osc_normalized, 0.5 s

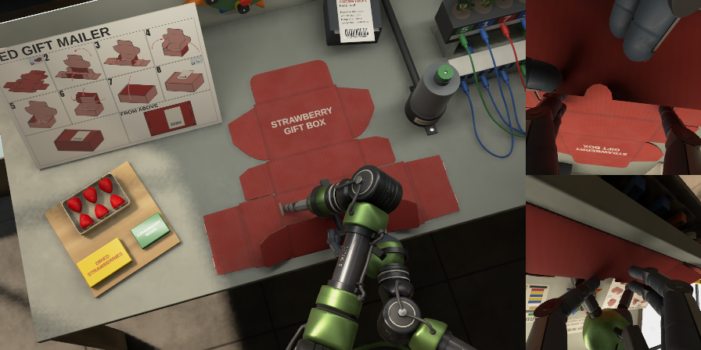R 473 -30 850, 79 37 -48, -51 84 -20, 39, tips 0 -27 144, 12 29 146, -12 29 146. L 550 -6 819, 28 -3 -96, 0 100 -3, 126, tips 0 74 146, 12 -70 148, -12 -74 147. Base. Camera 231 211 2168, 29 -8 -95, -27 -96 0

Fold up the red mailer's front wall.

[-0.275, 0.010, 0.089, -0.106, -0.178, -0.645, 0.28, 0.000, -0.017, 0.006, 0.000, 0.000, 0.000, 0.000, 0.000, 0.000, 0.006, 0.002, -0.004, 0.000, 0.000, 0.000, -0.82, 0.000, 0.000, 0.000, 0.000, -0.022, -0.003, 0.000, 0.000, 0.000, 0.000, 0.000, 0.002]
